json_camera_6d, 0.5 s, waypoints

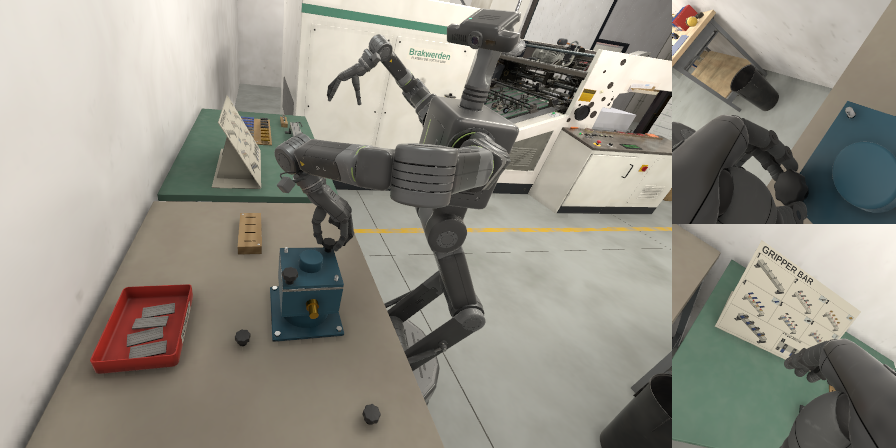R 34 -488 1269, -13 83 54, -99 -12 -5, 96, tips 15 -12 123, 21 106 124, 4 106 125, -13 107 122, -28 104 102. L -16 42 778, -13 83 54, -96 -24 15, 27, tips 16 -25 125, 25 -66 126, 6 -66 125, -10 -42 56, -22 -42 50. Base. Camera 641, 13 -83 -54
{"right": {"position": [0.034, -0.488, 1.269], "rotation": [-0.022, 0.543, -0.839, -0.991, -0.120, -0.052], "gripper": 0.096, "thumb": [0.015, -0.012, 0.123], "index": [0.021, 0.106, 0.124], "middle": [0.004, 0.106, 0.125], "ring": [-0.013, 0.107, 0.122], "little": [-0.028, 0.104, 0.102]}, "left": {"position": [-0.016, 0.042, 0.778], "rotation": [-0.253, 0.496, -0.831, -0.959, -0.241, 0.148], "gripper": 0.027, "thumb": [0.016, -0.025, 0.125], "index": [0.025, -0.066, 0.126], "middle": [0.006, -0.066, 0.125], "ring": [-0.010, -0.042, 0.056], "little": [-0.022, -0.042, 0.050]}, "base": [0.000, 0.000, 0.000]}

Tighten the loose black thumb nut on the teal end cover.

{"right": {"position": [0.034, -0.488, 1.268], "rotation": [-0.022, 0.543, -0.839, -0.991, -0.121, -0.052], "gripper": 0.096, "thumb": [0.015, -0.012, 0.123], "index": [0.021, 0.106, 0.124], "middle": [0.004, 0.106, 0.125], "ring": [-0.013, 0.107, 0.122], "little": [-0.028, 0.104, 0.102]}, "left": {"position": [-0.016, 0.043, 0.777], "rotation": [0.492, 0.524, -0.695, -0.861, 0.177, -0.477], "gripper": 0.038, "thumb": [0.015, -0.020, 0.124], "index": [0.024, -0.073, 0.126], "middle": [0.006, -0.073, 0.125], "ring": [-0.010, -0.041, 0.062], "little": [-0.021, -0.040, 0.056]}, "base": [-0.001, -0.001, 0.000]}
